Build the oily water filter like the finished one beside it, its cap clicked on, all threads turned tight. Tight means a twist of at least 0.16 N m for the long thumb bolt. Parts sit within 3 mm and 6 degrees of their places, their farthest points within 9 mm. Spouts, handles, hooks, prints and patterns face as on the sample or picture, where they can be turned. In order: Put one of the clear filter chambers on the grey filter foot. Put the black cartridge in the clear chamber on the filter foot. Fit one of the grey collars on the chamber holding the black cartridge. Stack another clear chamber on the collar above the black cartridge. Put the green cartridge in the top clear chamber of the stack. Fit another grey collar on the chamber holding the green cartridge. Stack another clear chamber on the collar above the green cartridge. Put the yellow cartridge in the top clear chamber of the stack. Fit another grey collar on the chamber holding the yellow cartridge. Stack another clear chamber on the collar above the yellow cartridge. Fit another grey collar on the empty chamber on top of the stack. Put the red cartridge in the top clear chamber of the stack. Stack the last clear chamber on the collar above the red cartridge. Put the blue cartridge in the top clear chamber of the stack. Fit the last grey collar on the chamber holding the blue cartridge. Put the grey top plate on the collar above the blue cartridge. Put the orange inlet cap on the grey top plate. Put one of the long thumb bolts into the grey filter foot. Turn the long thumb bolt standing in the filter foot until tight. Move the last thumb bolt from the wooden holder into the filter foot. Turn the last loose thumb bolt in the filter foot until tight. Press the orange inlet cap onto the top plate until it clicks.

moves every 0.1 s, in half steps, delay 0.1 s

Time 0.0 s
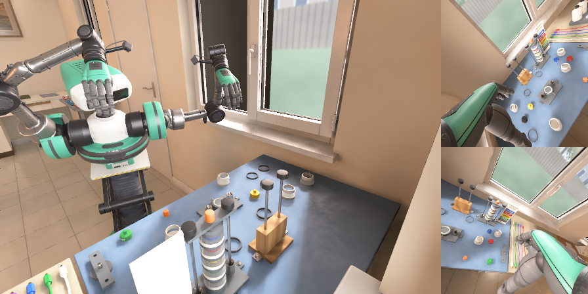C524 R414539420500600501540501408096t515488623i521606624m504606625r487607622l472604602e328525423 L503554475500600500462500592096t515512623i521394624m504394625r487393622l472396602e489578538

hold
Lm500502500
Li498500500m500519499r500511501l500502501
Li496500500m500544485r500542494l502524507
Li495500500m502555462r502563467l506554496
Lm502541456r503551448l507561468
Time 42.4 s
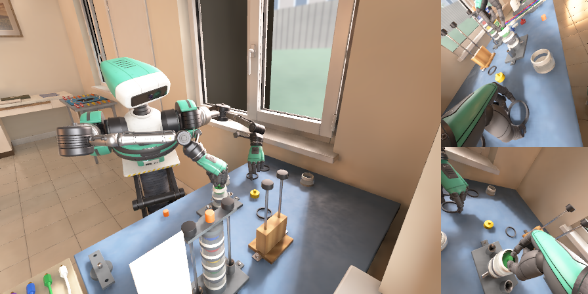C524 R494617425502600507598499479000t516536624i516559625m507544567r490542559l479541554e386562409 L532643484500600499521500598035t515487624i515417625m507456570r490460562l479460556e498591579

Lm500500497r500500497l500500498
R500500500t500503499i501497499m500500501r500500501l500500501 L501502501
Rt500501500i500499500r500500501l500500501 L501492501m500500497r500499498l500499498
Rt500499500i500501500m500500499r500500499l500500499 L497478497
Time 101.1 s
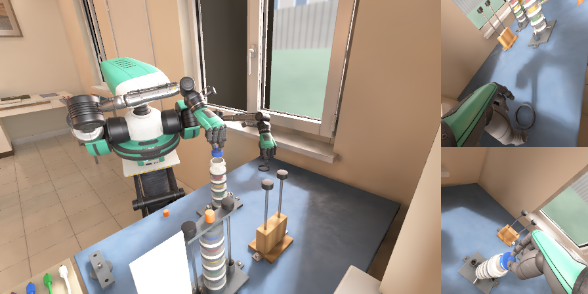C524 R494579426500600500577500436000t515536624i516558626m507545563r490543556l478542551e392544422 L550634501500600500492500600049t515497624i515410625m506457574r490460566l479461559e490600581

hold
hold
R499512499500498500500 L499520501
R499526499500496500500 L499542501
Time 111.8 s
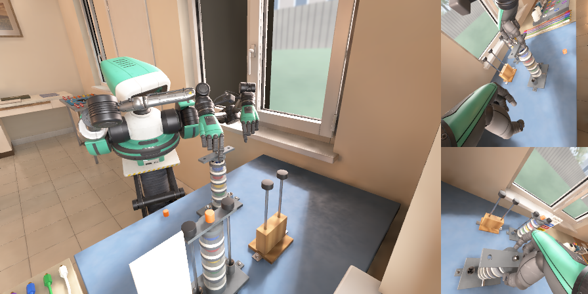C524 R494587426500600500530500404036t515512624i515581625m507545563r490543556l478542551e403546429 L524592478500600500503500600019t515477625i515429625m506457574r490460566l478461560e511592568

R499514499
R500508500
hold
hold
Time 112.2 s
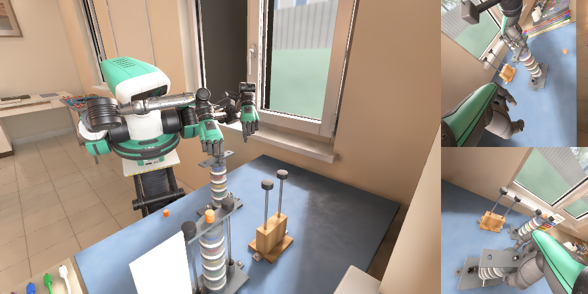C524 R494591425500600500529500404036t515512624i515581625m507545563r490543556l478542551e403547428 L524592478500600500503500600019t515477625i515429625m506457574r490460566l478461560e511592568

hold
Rt500505500i501495500
Rt500499500i500499500
Ri500501500
Rt500498500i500502500
Rt500498500i500502500
R497496500500498500500t500497500i500503500
R489478491500494500500t500494500i500507500m500499504r500498504l500499503
R475466479500490500500t500503500i500497500m500499512r500497510l501497509
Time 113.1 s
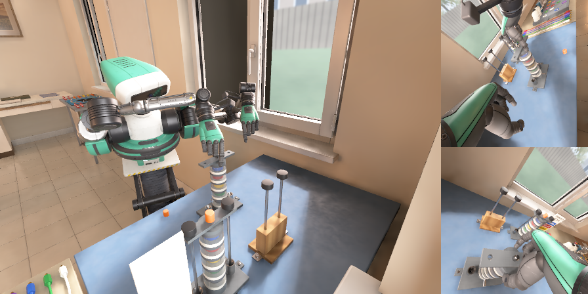C524 R494591426500600500530500405040t515509624i515584625m507545563r490543556l478542551e403547428 L524592478500600500503500600019t515477625i515429625m506457574r490460566l478461560e511592568

R449494460500482500500t500510500i500489500e438490457
R427534442500474500500t500512500e408506433
R412560437501470501500t500511500i500490500e388524423
R409564446501468501500t500507500i500495500e384536430
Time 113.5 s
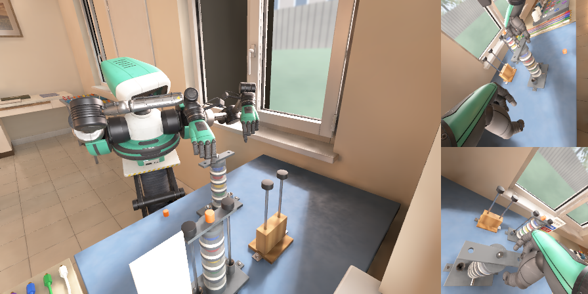C524 R487589420500600500539500408033t515513625i515579625m507544573r490540565l479539559e391546419 L524592479500600500503500600019t515477625i515429625m506457574r490460566l478461560e511593568

R405566468500468500500t500502500i500496500e382534446
R401568491500466500500t500499500i500499500
R399566517501466501500t501503499i501494499m500500499l500500499
R401568534500468503500t500502500i500499500m499500500l501500500
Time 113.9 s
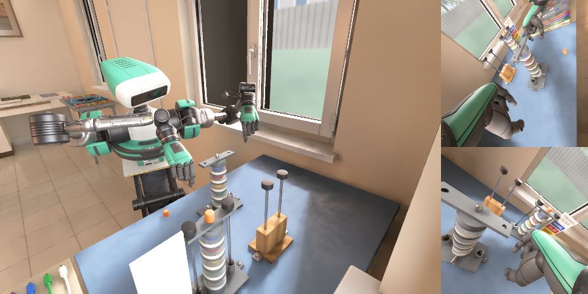C524 R466604410501600500561499421022t515520625i515572625m507544574r490540566l479539560e366553407 L524592478500600500503500600019t515477625i515429625m506457574r490460566l478461560e511593568

R411570542500472503500t500504499i500497499
R421576541501476501500t499500500i500502500e418536497
R442582532501482501500e443536498
R464586520501488501500t500499501e472538496
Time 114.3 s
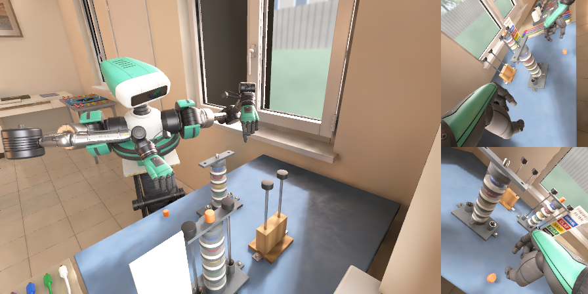C524 R447619418500600500576500435018t515524624i515569625m506544574r490540566l479539559e347561405 L523592478500600500503500600019t515477625i515429625m506457574r490460566l478461560e511593568

R485570511t500499500
R497550503
R501522499
hold
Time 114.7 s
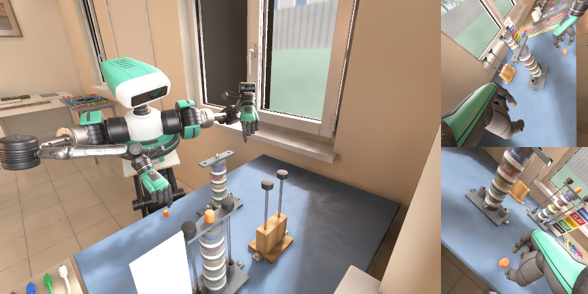C524 R442633420500600500580500440020t515522624i516571625m506544574r490540566l479539559e344568404 L524592478500600500503500600019t515477625i515429625m506457574r490460566l478461560e511593568

hold
R500500500
hold
hold
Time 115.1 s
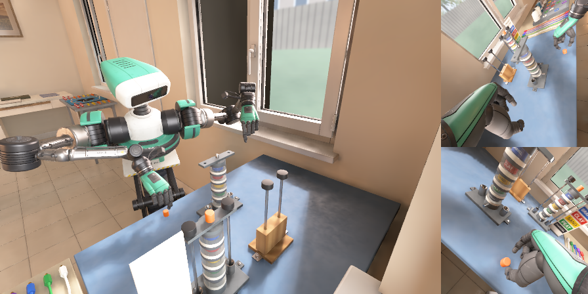C524 R442634420500600500580500439020t515522624i516571625m506544574r490540566l479539559e344569404 L523592478500600500503500600019t515477625i515429625m506457574r490460566l478461560e511593568

hold
R500516500
R499532499
R499538499
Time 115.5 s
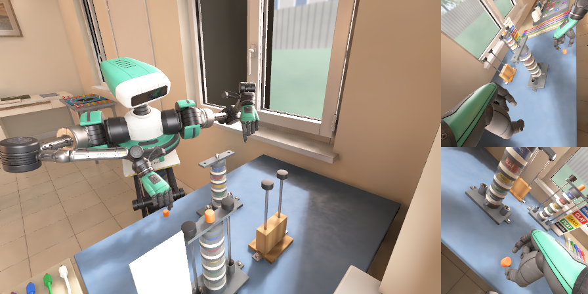C524 R442637420500600500580500439020t515522624i516571625m506544574r490540566l479539559e344569403 L523592478500600500503500600019t515477625i515429625m506457574r490460566l478461560e511593568

R499530499t500502500i499499500
R500518500t500508500i499494500
R500506500499498499500t500511500i500490500
Rt500511500i500489500
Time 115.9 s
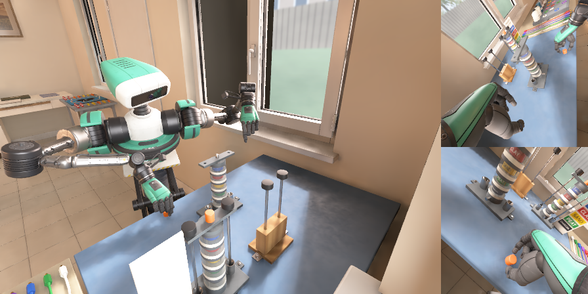C524 R442642420500600500580500439014t515526624i515568625m506544574r490540566l479539559e345573403 L523592478500600500503500600019t515477625i515429625m506457574r490460566l478461560e511593568

R499500501500498500500t500502500i500498500
Rt501505498i501495498m500500498r500500498l500501498
R500500500500498500500t501508497i501492497m501500497r500500497l500500497
hold
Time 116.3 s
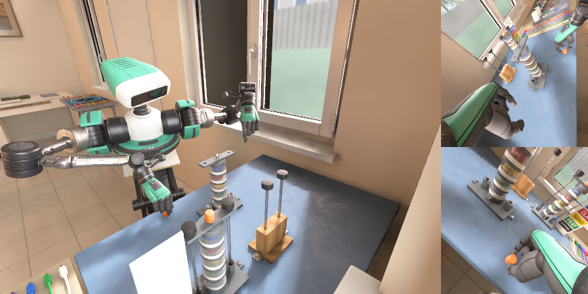C524 R442642420500600500580500441008t515531624i516563625m506544573r490540565l479539558e344573403 L523592478500600500503500600019t515477625i515429625m506457574r490460566l478461560e511593568

Rt501509498i501492498m500500497r500500497l501500497
Rm500500497r500500497
Rm500500497l501501498
R500498500m500500497r500501497l500500498
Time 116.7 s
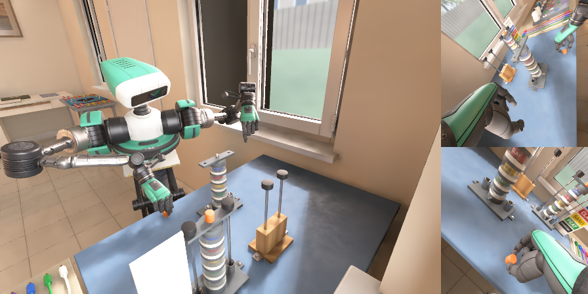C524 R442642420500600500581500441007t515532624i515563625m506544569r490540561l479539555e344573403 L523592478500600500503500600019t515477625i515429625m506457574r490460566l478461560e511593568

R500488500e499486501
R500470500i501491498m500500497r500501497l500500498
R499434501
R500402500m500500497r500501498l500501498
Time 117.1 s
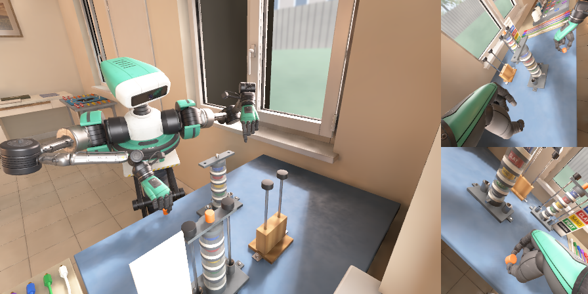C524 R442639420500600500581500441007t515532624i515563625m507544567r490541558l479539553e344571403 L524592478500600500503500600019t515477625i515429625m506457574r490460566l478461560e511593568

R504380502e490440515
R511378503e498438515 Le500498500
R528382504500496500500m500501498r500501499l500501499e519444512 Le501498501
R551390505501494501500e544450509
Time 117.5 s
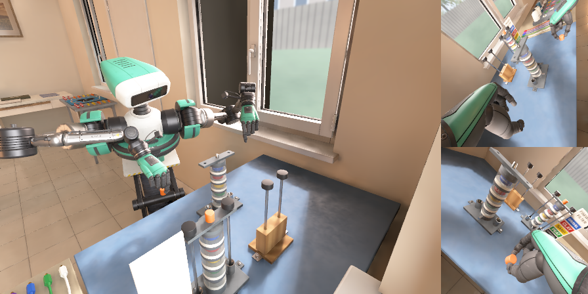C524 R443614420500600500581499441007t515532624i515563625m507544564r490542557l478540551e342560406 L523592478500600500503500600019t515477625i515429625m506457574r490460566l478461560e511593568

R575404507501492501500
R592418511500490500500
R601432512500490500500
R606436511499490499500e600474517
